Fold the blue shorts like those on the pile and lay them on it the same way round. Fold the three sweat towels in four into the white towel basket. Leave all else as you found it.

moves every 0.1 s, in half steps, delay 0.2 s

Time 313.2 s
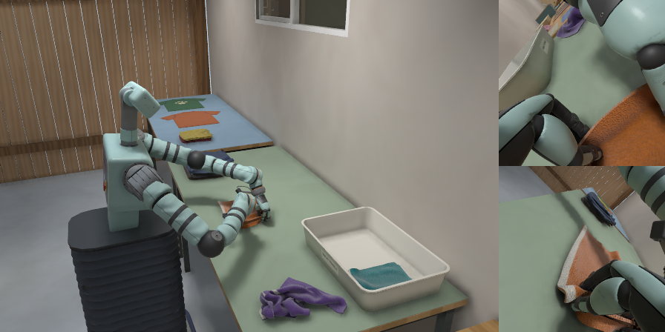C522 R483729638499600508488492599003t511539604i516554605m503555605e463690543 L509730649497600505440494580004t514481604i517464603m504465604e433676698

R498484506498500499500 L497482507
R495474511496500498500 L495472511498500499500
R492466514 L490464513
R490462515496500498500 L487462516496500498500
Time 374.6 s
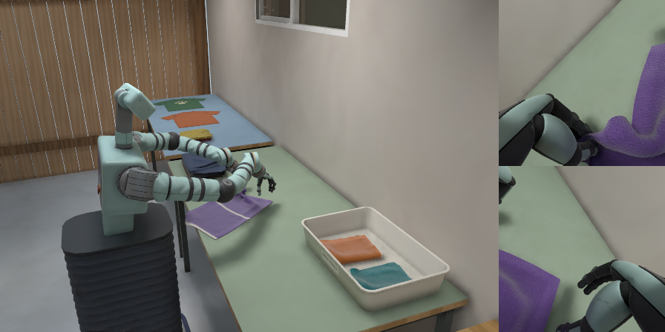C522 R513711684496600497577504564054t513506604i518573605m504573605e470668600 L486724727500600500416500445000t512475604i518462604m503462605e397666740

R497496497500498500500
hold
hold
hold
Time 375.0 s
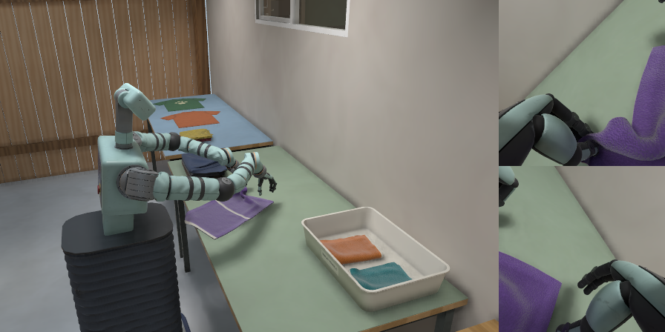C522 R513712685497600497576504564054t513506604i518573605m504573605e470667601 L487724727500600500416500446000t512475604i518462604m503462605e398667740

L496496494 B501501500
L494496487 B504503500
R499496497 L494498483 B506506501
L493500480 B508508501
L489498478 B509509500
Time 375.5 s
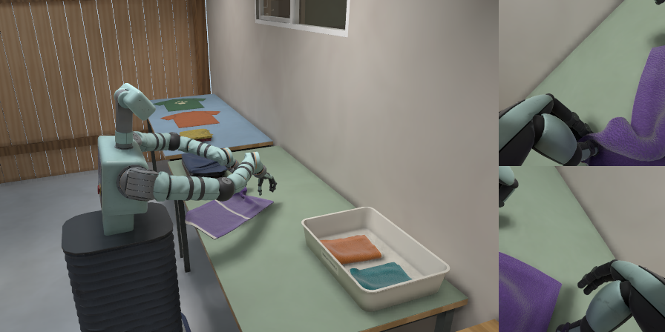C522 R513711685497600497576504564054t513506604i518573605m504573605e470667602 L487723726501600500416501446000t512475604i518462604m503462605e398667740

L488496476 B509509500
L489494474e505496498 B509508501
L488494476 B508507501
L491496479 B506506501
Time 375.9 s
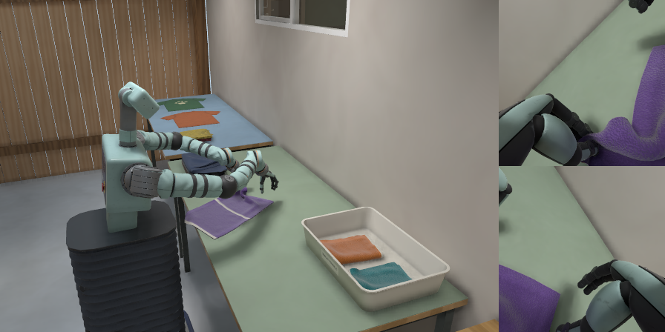C522 R516712691496600497576505565054t513506604i518573605m504573605e472667607 L487724727501600500416500445000t512475604i518462604m503462605e400668745

L494496487 B504504500
L496496494
hold
hold
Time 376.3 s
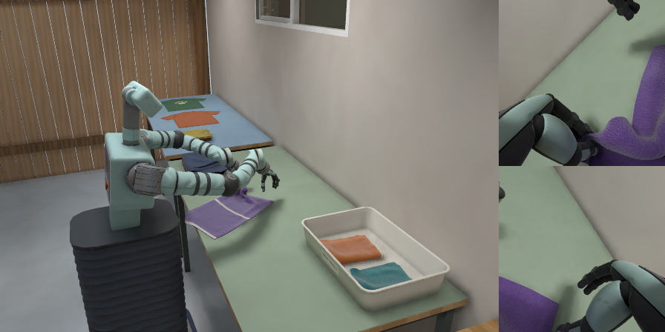C522 R517712695497600497576504565054t513506604i518573605m504573605e474667610 L487724727501600500416500445000t512475604i518462604m503462605e402667749

hold
hold
hold
hold
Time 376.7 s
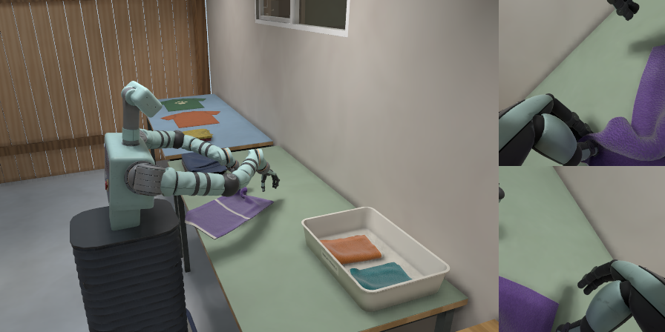C522 R517711694497600497576504565054t513506604i518573605m504573605e474667610 L487723727501600500416501445000t512475604i518462604m503462605e402667749

hold
hold
hold
R497502503500496500500
R496510509500490500500
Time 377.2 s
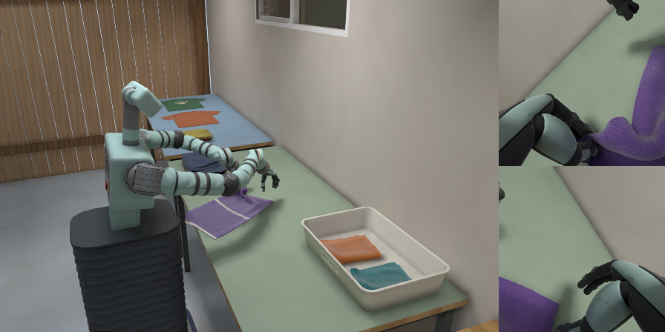C522 R517712694497600497576504565054t513506604i518573605m504573605e474667611 L487724727500600500416500445000t512475604i518462604m503462605e402667749

R497516512500488500500
R497520514500486500500
R495522513501484498500
R494526510501482498500
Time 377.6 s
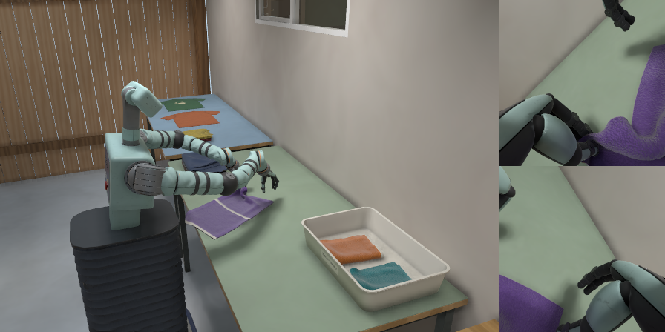C522 R517715697497600497571505570054t513506604i518573605m504573605e472668613 L487724727500600500416500445000t512475604i518462604m503462605e402667749

R497528503500484500500
R498530499502488501500
R499530497
R497528497500496500500
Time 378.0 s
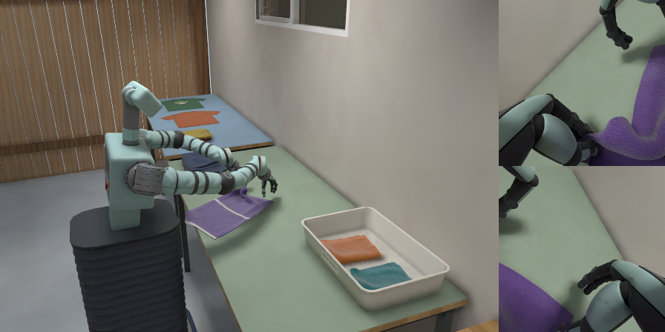C522 R517722700497600496562505578054t513506604i518573605m504573605e469669617 L487724727500600500416500445000t512475604i518462604m503462605e402667749

R496526494500496500500
R495520496
R498510495
R496500494
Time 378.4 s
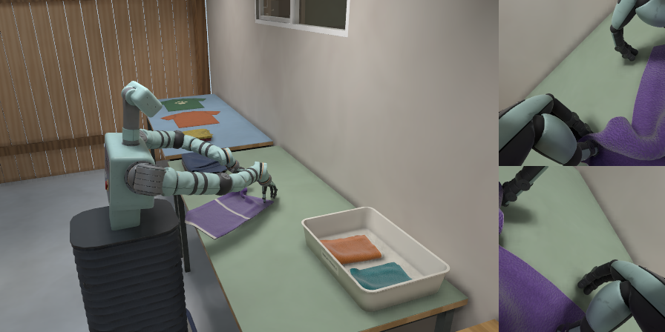C522 R517729700497600497559504580054t513506604i518573605m504573605e467671620 L487724727500600500416500445000t512475604i518462604m503462605e402667749

hold
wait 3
R495496496
R495496496500498500500
hold
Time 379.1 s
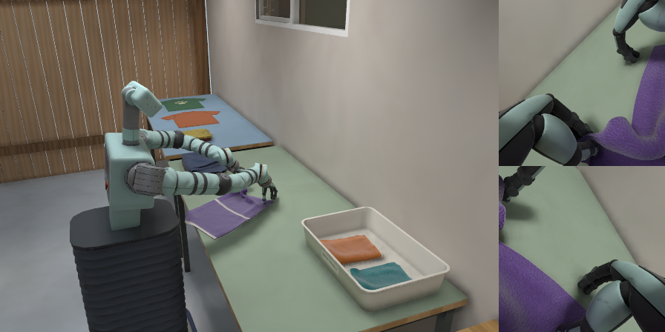C522 R517730700497600497559504580054t513506604i518573605m504573605e466671620 L487724727500600500416500445000t512475604i518462604m503462605e402667749

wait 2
R496500494
R496504494
R496506494
R496504494t500500501
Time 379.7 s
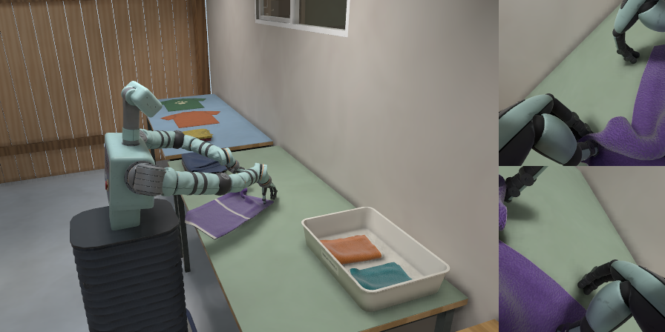C522 R517730700497600497559504581054t513506604i518573605m504573605e466671621 L487724727500600500416500445000t512475604i518462604m503462605e402667749

R496502494m500500501
hold
hold
hold
